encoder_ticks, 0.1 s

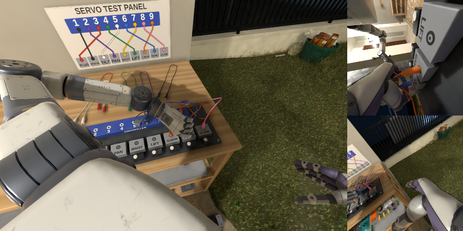R joints 14 67 -25 128 -91 40 -130, 426 -143 106, -21 82 -53, 98 15 -15, 96, tips 15 -12 123, 21 106 124, 4 106 125, -13 107 122, -28 104 102. L joints 3 87 -32 127 -34 26 26, 408 209 57, 73 -41 -55, 46 89 -5, 1, tips 17 -34 106, 19 -56 108, 7 -45 63, -10 -43 56, -22 -42 51. Torso joints 619. Base. Head 40 50. Camera 109 49 526, 49 41 -77, 64 -77 0
2205,2813,1765,3499,1011,2504,573,96,15,-12,123,21,106,124,4,106,125,-13,107,122,-28,104,102,2082,3034,1684,3497,1658,2344,2347,1,17,-34,106,19,-56,108,7,-45,63,-10,-43,56,-22,-42,51,619,0,0,2048,2502,2618

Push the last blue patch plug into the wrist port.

2206,2812,1765,3498,1010,2505,574,96,15,-12,123,21,106,124,4,106,125,-13,107,122,-28,104,102,2071,3041,1686,3495,1681,2343,2320,0,18,-42,103,20,-49,104,7,-45,63,-10,-43,56,-21,-42,51,619,0,0,2048,2500,2617
